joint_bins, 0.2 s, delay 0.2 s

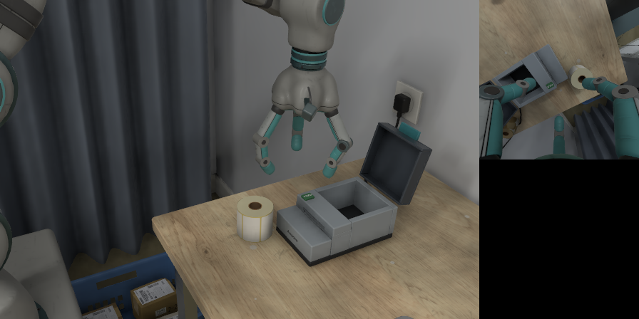R joints -19 17 15 82 1 68 -102, 585 123 173, -3 0 -100, -50 87 2, 102, tips 0 -61 179, 52 30 179, -53 31 179. Camera 105 -579 668, 39 77 -51, 89 -45 0

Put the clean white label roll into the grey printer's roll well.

124 121 131 137 127 121 150 141 128 128 128 128 128 128 128 128 128
